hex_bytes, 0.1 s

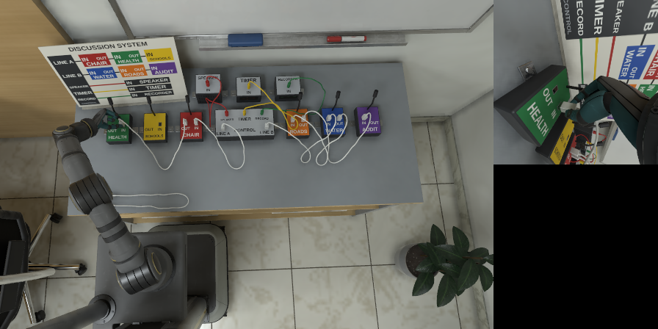R -442 1218 444, 67 75 1, -4 2 100, 3, tips 12 29 104, 13 51 105, 6 38 53. Base. Camera 1280, 2 97 23, 100 -2 0

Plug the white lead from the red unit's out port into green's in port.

7FE8017FC80E8B5813FFF800800800800800800800800800800800800
